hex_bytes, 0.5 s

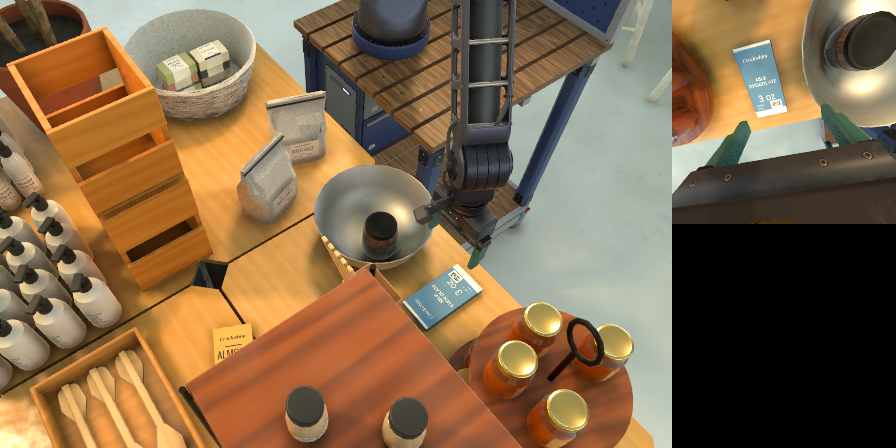R 219 877 563, 0 100 0, -59 -1 81, 98. Camera 1758, 0 82 57, 100 0 0

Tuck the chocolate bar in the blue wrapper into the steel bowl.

7696D99838008008001AC
